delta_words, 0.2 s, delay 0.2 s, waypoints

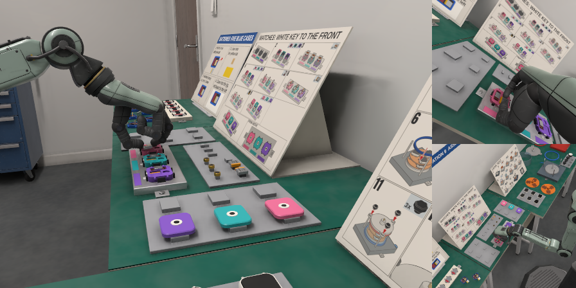R -156 225 741, 8 100 4, 97 -9 24, 5, tips 22 39 128, 24 72 131, 8 54 75, -14 52 67. Camera 1050, -1 28 96, 100 3 0

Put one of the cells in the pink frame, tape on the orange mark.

R left 2 down 2 away 1 tipaway 2 tipleft 5 close 5t501506497i501493497m500499501r500500500
